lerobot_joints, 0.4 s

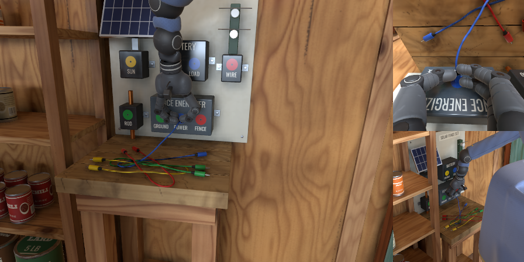R joints 105 18 -122 98 -51 -9 61, 864 8 870, 35 11 -93, -30 95 0, 2, tips 0 -16 161, 15 5 160, -15 12 162. Torso joints 678. Camera 159 -465 1093, 83 48 -29, 50 -86 2
{"j1.pos": 105.2, "j2.pos": 18.2, "j3.pos": -122.3, "j4.pos": 98.4, "j5.pos": -50.8, "j6.pos": -9.1, "j7.pos": 61.2, "grip.pos": 1, "thumb_x.pos": 0.0, "thumb_y.pos": -15.7, "thumb_z.pos": 160.6, "index_x.pos": 15.2, "index_y.pos": 5.0, "index_z.pos": 159.6, "middle_x.pos": -15.2, "middle_y.pos": 12.4, "middle_z.pos": 161.6, "t1.pos": 678.4}

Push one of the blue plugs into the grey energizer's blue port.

{"j1.pos": 105.2, "j2.pos": 18.3, "j3.pos": -122.3, "j4.pos": 98.5, "j5.pos": -50.8, "j6.pos": -9.1, "j7.pos": 61.1, "grip.pos": 14, "thumb_x.pos": 0.0, "thumb_y.pos": -24.7, "thumb_z.pos": 159.3, "index_x.pos": 15.2, "index_y.pos": 22.5, "index_z.pos": 160.3, "middle_x.pos": -15.2, "middle_y.pos": 23.6, "middle_z.pos": 160.4, "t1.pos": 678.4}
